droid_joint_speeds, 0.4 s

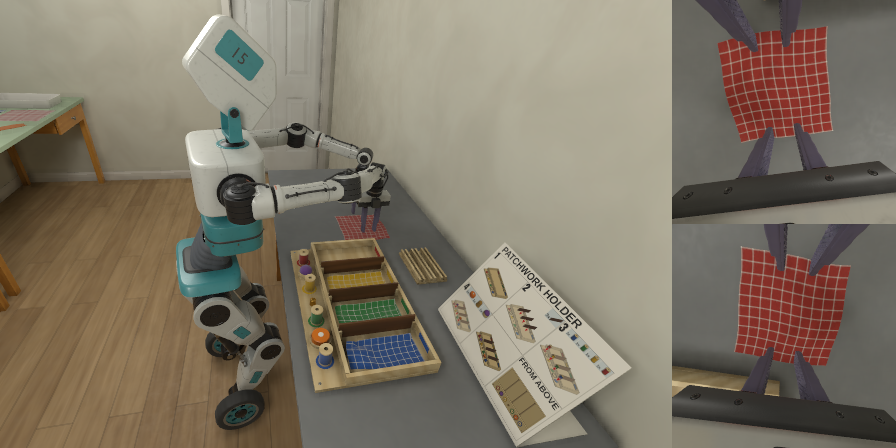R joints 94 5 -108 52 104 -79 -35, 582 -53 31, 0 0 -100, 98 -18 0, 38. L joints 93 6 -110 45 106 -79 -64, 608 95 31, 0 0 -100, -98 18 0, 38. Torso joints 319. Base. Camera -70 -1081 803, 37 76 -53, 92 -40 7

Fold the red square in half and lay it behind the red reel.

[-0.09, -0.04, -0.10, -0.07, 0.02, 0.12, -0.03, 0.70, -0.12, -0.03, -0.02, -0.07, -0.04, 0.09, -0.02, 0.70, 0.007, 0.000, 0.000, 0.000]
